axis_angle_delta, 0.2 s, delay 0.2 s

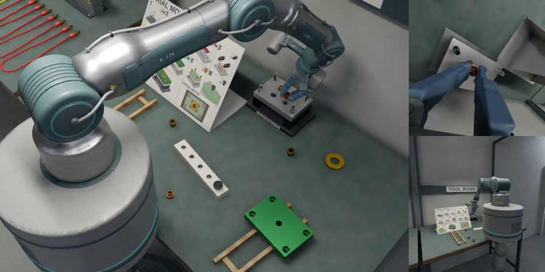R 702 -67 119, -9 33 -94, -24 91 34, 14. Base. Camera -175 -593 1156, 43 44 -79, 71 -70 0

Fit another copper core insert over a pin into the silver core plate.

position: 0.0 0.0 -0.4; rotation: -0.38 -0.82 -0.43 0.2; gripper: 0.0
base: 0.0 0.0 0.0
